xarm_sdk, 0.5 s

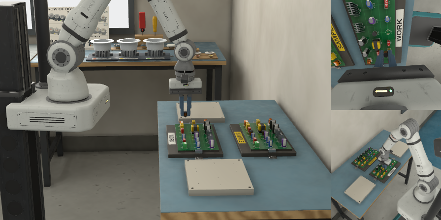R 487 -4 95, 1 0 -100, -99 -16 -1, 12. Base. Camera 671 -1866 680, -13 95 -29, 99 13 -1
arm.set_servo_cartesian([486.5, -3.6, 94.8, -179.7, 0.0, -80.7])
arm.set_gripper_position(91)
base.move(0.0, 0.0, 0.0)

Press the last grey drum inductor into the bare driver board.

arm.set_servo_cartesian([483.5, -52.6, 60.0, -179.8, -0.3, -80.7])
arm.set_gripper_position(0)
base.move(-0.1, 0.0, 0.0)
